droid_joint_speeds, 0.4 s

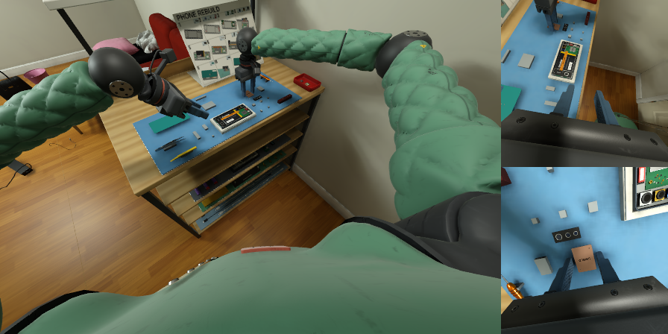R joints 88 38 -94 89 -92 84 25, 871 -189 26, 0 0 -100, -43 90 0, 43. L joints 69 49 -64 137 74 -67 20, 580 30 175, 28 -61 -74, -91 -41 0, 38. Torso joints 579. Base. Camera 132 -17 505, 53 -13 -83, -24 -97 0

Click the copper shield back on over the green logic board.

[0.00, 0.00, 0.00, 0.00, 0.00, 0.00, 0.00, 0.63, 0.00, 0.00, 0.00, 0.00, 0.00, 0.00, 0.00, 0.65, 0.000, 0.000, 0.000, 0.000]
